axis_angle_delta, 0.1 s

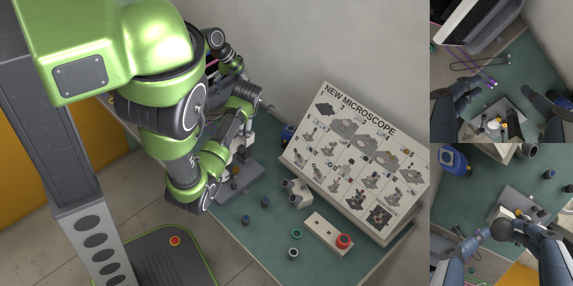R 448 87 923, 0 0 -100, -63 -77 0, 32, tips 0 -25 145, 12 24 146, -12 24 146. L 502 297 895, 0 0 -100, 85 -53 0, 66, tips 0 42 145, 12 -41 147, -12 -41 147. Base. Camera -59 -692 1991, 28 56 -78, 89 -45 0

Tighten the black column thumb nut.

right position: 0.0 -0.1 0.0; rotation: 0.00 0.01 1.00 12.0; gripper: 3.3; thumb: 0.0 -0.1 0.0; index: 0.0 0.1 0.0; middle: 0.0 0.1 0.0
left position: 0.0 0.0 0.0; gripper: 6.6; thumb: 0.0 0.0 0.0; index: 0.0 -0.1 0.0; middle: 0.0 0.0 0.0
base: 0.0 0.0 0.0
